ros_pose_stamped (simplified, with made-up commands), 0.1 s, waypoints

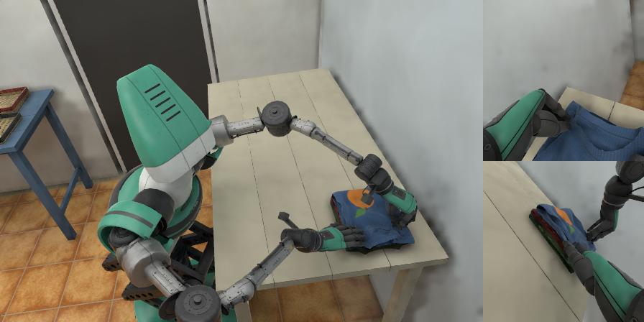R 589 22 805, 15 10 -98, 70 69 18, 31, tips 56 104 74, 27 144 96, 4 155 100, -17 145 97, -40 123 85. L 776 123 861, 7 -1 -100, -98 16 -7, 0, tips 15 -38 126, 22 -51 126, 4 -50 126, -13 -47 122, -28 -49 110. Base. Camera 606 -648 1751, -29 71 -65, 95 29 -11
right_pose: {position: {x: 0.5891, y: 0.0223, z: 0.8046}, orientation: {x: 0.387, y: 0.917, z: 0.077, w: 0.051}}
right_gripper: {position: 0.0310}
right_thumb: {thumb_x: 0.0557, thumb_y: 0.1036, thumb_z: 0.0743}
right_index: {index_x: 0.0268, index_y: 0.1442, index_z: 0.0955}
right_middle: {middle_x: 0.0043, middle_y: 0.1548, middle_z: 0.1003}
right_ring: {ring_x: -0.0174, ring_y: 0.1449, ring_z: 0.0973}
right_little: {little_x: -0.0401, little_y: 0.1226, little_z: 0.0851}
left_pose: {position: {x: 0.7761, y: 0.1233, z: 0.8614}, orientation: {x: -0.647, y: 0.762, z: -0.026, w: 0.022}}
left_gripper: {position: 0.0000}
left_thumb: {thumb_x: 0.0146, thumb_y: -0.0375, thumb_z: 0.1264}
left_index: {index_x: 0.0220, index_y: -0.0511, index_z: 0.1259}
left_middle: {middle_x: 0.0035, middle_y: -0.0500, middle_z: 0.1257}
left_ring: {ring_x: -0.0125, ring_y: -0.0474, ring_z: 0.1220}
left_little: {little_x: -0.0277, little_y: -0.0488, little_z: 0.1095}
base: {forward: 0.0000, left: 0.0000, turn_left: 0.000}

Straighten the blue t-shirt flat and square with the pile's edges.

right_pose: {position: {x: 0.5893, y: 0.0218, z: 0.8028}, orientation: {x: 0.386, y: 0.918, z: 0.074, w: 0.048}}
right_gripper: {position: 0.0297}
right_thumb: {thumb_x: 0.0567, thumb_y: 0.1034, thumb_z: 0.0744}
right_index: {index_x: 0.0268, index_y: 0.1428, index_z: 0.0977}
right_middle: {middle_x: 0.0043, middle_y: 0.1526, middle_z: 0.1032}
right_ring: {ring_x: -0.0172, ring_y: 0.1446, ring_z: 0.0976}
right_little: {little_x: -0.0398, little_y: 0.1225, little_z: 0.0851}
left_pose: {position: {x: 0.7780, y: 0.1192, z: 0.8608}, orientation: {x: -0.643, y: 0.765, z: -0.027, w: 0.023}}
left_thumb: {thumb_x: 0.0166, thumb_y: -0.0597, thumb_z: 0.1190}
left_index: {index_x: 0.0205, index_y: -0.0408, index_z: 0.1221}
left_middle: {middle_x: 0.0042, middle_y: -0.0448, middle_z: 0.1230}
left_ring: {ring_x: -0.0125, ring_y: -0.0477, ring_z: 0.1216}
left_little: {little_x: -0.0276, little_y: -0.0487, little_z: 0.1095}
base: {forward: -0.0002, left: 0.0003, turn_left: 0.000}
